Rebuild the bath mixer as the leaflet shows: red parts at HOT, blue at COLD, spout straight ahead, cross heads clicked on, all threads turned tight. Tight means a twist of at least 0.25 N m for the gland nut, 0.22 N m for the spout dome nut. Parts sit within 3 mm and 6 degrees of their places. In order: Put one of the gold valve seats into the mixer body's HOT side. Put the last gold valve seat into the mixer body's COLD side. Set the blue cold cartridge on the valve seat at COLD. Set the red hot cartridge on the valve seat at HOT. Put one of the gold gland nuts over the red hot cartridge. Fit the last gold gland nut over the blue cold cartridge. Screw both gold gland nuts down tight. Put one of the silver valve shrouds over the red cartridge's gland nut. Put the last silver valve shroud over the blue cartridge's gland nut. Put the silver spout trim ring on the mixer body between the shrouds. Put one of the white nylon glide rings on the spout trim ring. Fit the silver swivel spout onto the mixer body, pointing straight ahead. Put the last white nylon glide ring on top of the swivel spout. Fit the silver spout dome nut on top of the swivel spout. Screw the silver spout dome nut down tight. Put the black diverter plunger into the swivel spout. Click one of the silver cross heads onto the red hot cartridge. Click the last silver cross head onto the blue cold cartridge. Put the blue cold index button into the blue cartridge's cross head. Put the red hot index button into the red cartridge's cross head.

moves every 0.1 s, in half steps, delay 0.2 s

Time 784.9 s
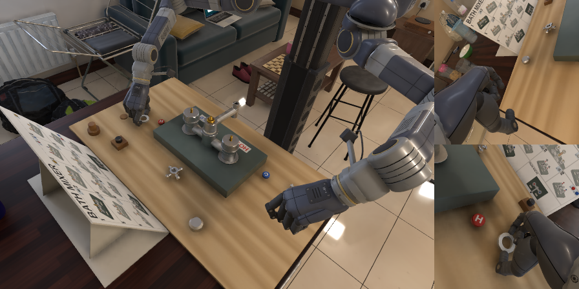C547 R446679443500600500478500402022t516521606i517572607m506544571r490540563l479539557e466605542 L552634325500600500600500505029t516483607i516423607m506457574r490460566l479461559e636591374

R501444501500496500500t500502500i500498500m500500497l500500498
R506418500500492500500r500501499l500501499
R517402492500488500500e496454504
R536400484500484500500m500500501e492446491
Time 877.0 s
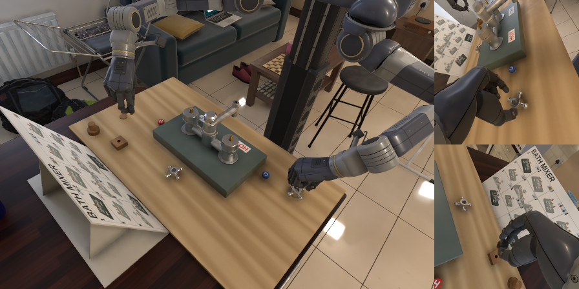C547 R450637414499600497499497400014t515532624i524560626m506561626r491541557l479541552e460599516 L575664369498600500593502464021t515479625i516428626m506457574r490460566l479461560e665605395

R624484531500478497500e501496513
R624484531500478497500t502512497r500502499e500494506
R623482529501478499500e497490500
R623482529500478500500e498490489
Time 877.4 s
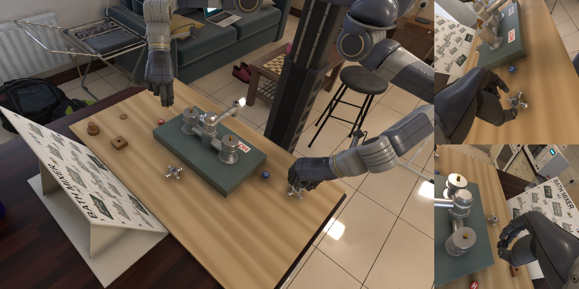C547 R477633420500600498516498401014t515531624i524560626m506561625r490542556l478542551e460598522 L575664369498600500593502464021t515479625i516428626m506457574r490460566l479461560e665605395

R624482531499478499500e498488483
R624482531500478497500
R619484530501478499500
R610488527501478499500e500484452
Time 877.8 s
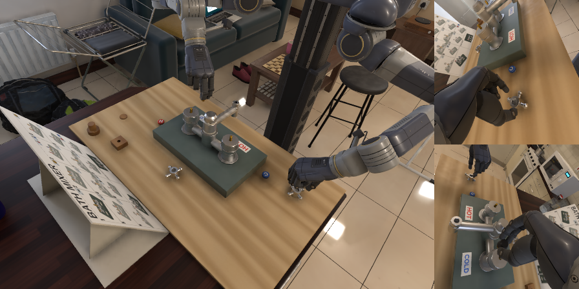C547 R504630426500600497532498405014t516531624i524560626m506561625r490543556l478542551e460595520 L575664369498600500593502464021t515479625i516428626m506457574r490460566l479461560e665605395

R587494522499482499500e501488462
R554506516499490499500
R526512508501496499500
R508508506
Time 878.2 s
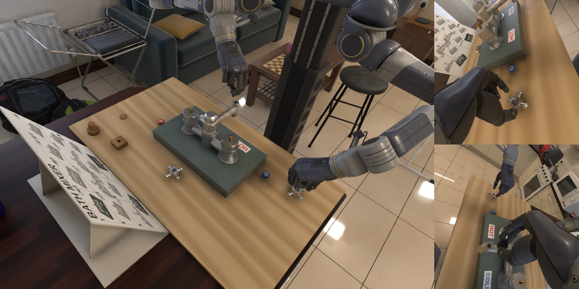C547 R526628431501600497545497411014t516531624i524560626m506561625r490543556l478542551e459591511 L575664369498600500593502464021t515479625i516428626m506457574r490460566l479461560e665605395

R501502504
hold
hold
R497504500501498499500
R494508500504498496500
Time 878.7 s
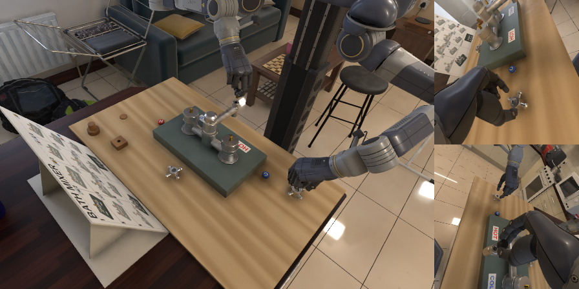C547 R528629431501600498546498411014t516531624i524560626m506561625r490543556l478542551e460592509 L575664369498600500593502464021t515479625i516428626m506457574r490460566l479461560e665605395

R496512501
R497514503
R500514503
R500514503t500512496i498493497m500495498
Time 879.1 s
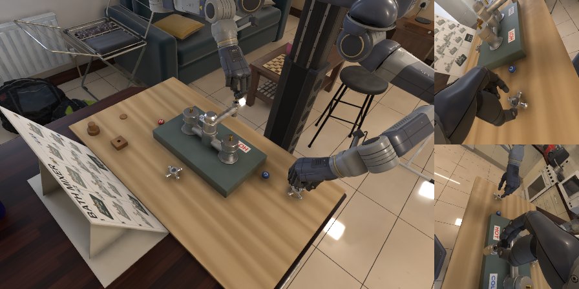C547 R527631431503600501547499412014t516531624i524560626m506561625r490543556l478542551e460594509 L575664369498600500593502464021t515479625i516428626m506457574r490460566l479461560e665605395

R500514503
R500514503
R500516503
R500514503
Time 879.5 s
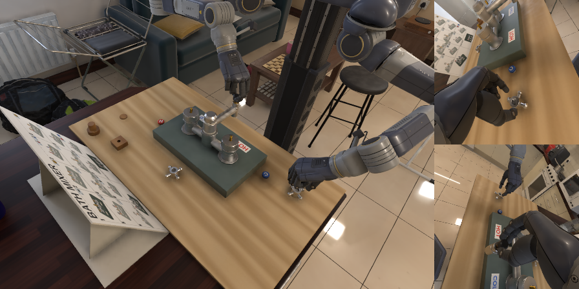C547 R527635431503600501547499412014t515531624i524560625m506561625r490543556l478542551e460596510 L575664369498600500593502464021t515479625i516428626m506457574r490460566l479461560e665605395

R500508503
hold
hold
Rt500509498i499495499m500497499
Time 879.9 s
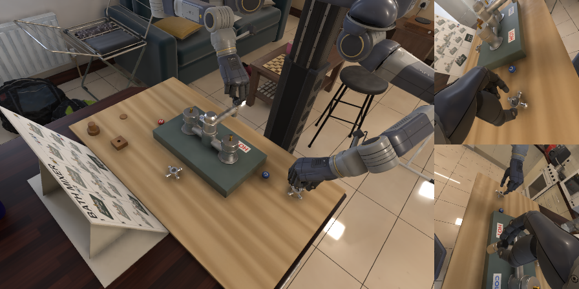C547 R527637431503600500547499412014t515531624i523560625m506561625r490543556l478542551e460598510 L575664369498600500593502464021t515479625i516428626m506457574r490460566l479461560e665605395

Rt500503500i500498500m500499500
Rt500499500i500501500m500501500
Rt500498500i500502500m500502500
Rt500497500i500503500m500503500
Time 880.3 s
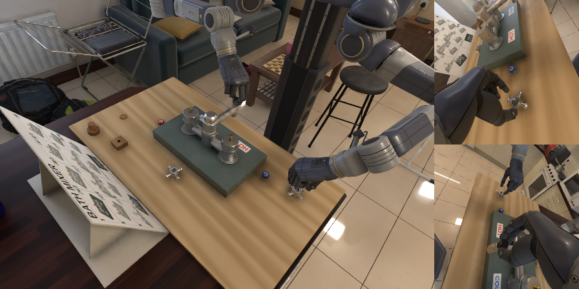C547 R527637431503600500547499412015t515531624i524561626m506561625r490543556l478542551e460598510 L575664369498600500593502464021t515479625i516428626m506457574r490460566l479461560e665605395

Rt500496500i500504500m500504500
Rt500494500i500508500m500507500r500498504l500499504
Rm500506500r500499503l500499503
Rr500498507l501498506
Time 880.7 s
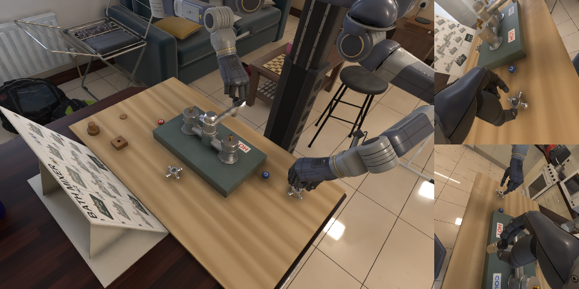C547 R527638431503600501547499412022t515527625i524564626m506565625r490543556l478542551e460598510 L575664369498600500593502464021t515479625i516428626m506457574r490460566l479461560e665605395

Rr500499504l500500503
R500498503r500500504l500500503 L501502501
R500488503r500500502l500500502 L500516500
R500478503r500499503 L499530499501498499500
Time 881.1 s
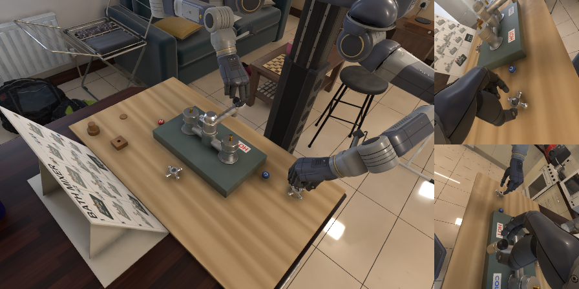C547 R527638431503600500547499412033t515523624i524571626m506570625r490541562l479540556e460598510 L575664369498600500593502464021t515479625i516428626m506457574r490460566l479461560e665605395

R503474503r500500502e499482496 L500532500
R503476503r500500502l500500501e499482496 L501524501
R500484503r500500501e500488497 L500512503
R500494503
